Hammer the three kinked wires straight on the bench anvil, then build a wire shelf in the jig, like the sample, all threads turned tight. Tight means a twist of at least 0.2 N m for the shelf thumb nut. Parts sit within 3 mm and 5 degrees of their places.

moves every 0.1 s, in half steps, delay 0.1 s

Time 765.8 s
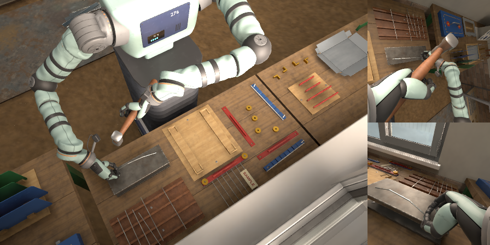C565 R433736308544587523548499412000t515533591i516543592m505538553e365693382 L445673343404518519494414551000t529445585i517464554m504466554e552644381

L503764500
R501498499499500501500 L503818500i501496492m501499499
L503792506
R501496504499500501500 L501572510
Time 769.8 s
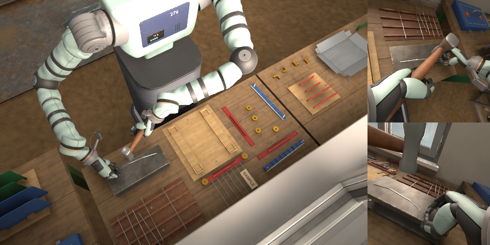C565 R433736308542589516546494411000t515533591i516543592m505538553e365694384 L447722342408534517481420557000t530445585i518464554m505466554e545668384

R500496506496500504500 L501320507499496499500m500500498
L498198504512498522500
L494180508524500554500
L495276510520504546500m499500498
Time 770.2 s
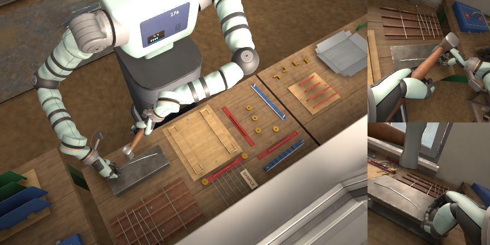C565 R433736309540590514546494411000t515533591i516543592m505538553e365694384 L446693343404522517489415552000t530445586i518465554m505466554e553654383

Rt502518486i504483486 L501408507508504520500
L500478503501502507500
hold
hold
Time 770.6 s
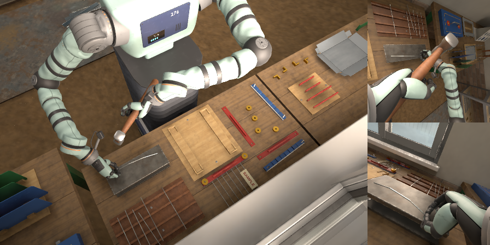C565 R433736308540590515546494411000t515533591i516543592m505538553e365694384 L446673344402507519503411546000t530445586i518465554m504466554e554652383

hold
R500496503501498501500 L506492503482502468500i500495492
R499496501501496501500 L506514500466502439500
L503636497474500456500m500499499e464510490
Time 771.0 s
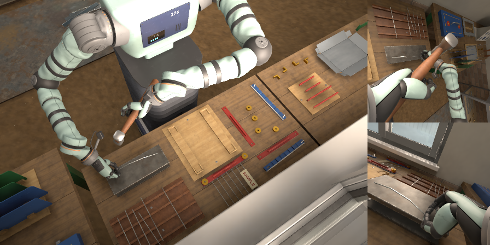C565 R433736308540590515547494412000t515533591i516543592m505538553e365694384 L446673344403517519495414550000t530445586i517464554m504466553e553646382

L501766499
L504818502
L504792507i501495492
R500496503497500503500 L501574510497498497500
